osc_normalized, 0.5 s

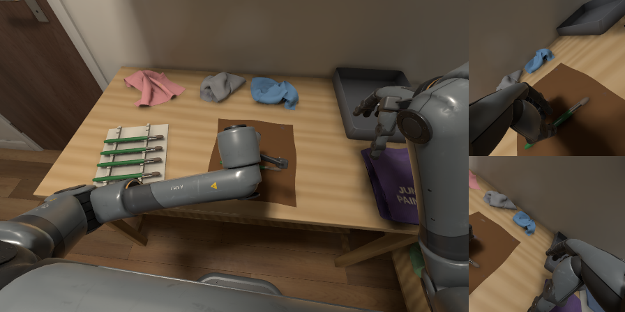R 462 -230 208, 0 0 -100, 100 0 0, 96, tips 17 -13 122, 29 106 123, 6 107 125, -18 107 121. L 468 13 40, 0 -1 -100, -100 5 0, 19, tips 17 -29 124, 25 -65 125, 6 -64 125, -14 -65 121. Base. Head 8 55. Camera 121 10 549, 57 8 -82, 14 -99 0

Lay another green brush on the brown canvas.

[0.000, 0.000, 0.000, 0.000, 0.000, 0.000, -1.00, 0.000, 0.000, 0.000, 0.000, 0.000, 0.000, 0.000, 0.000, 0.000, 0.000, 0.000, 0.000, 0.009, 0.090, 0.076, 0.000, 0.000, 0.025, 0.42, 0.001, 0.026, 0.000, 0.002, -0.026, 0.000, 0.000, -0.031, 0.000, 0.002, -0.031, 0.000, 0.000, 0.000, 0.000, 0.000, 0.000]
